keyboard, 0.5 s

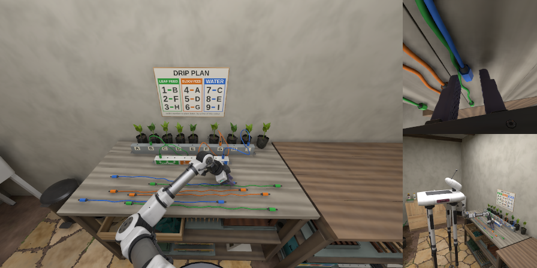R 159 611 450, 64 77 4, -6 0 100, 27. Base. Head 0 34. Camera 1435, 0 57 82, 100 0 0

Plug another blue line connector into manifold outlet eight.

> d1 f6 x27
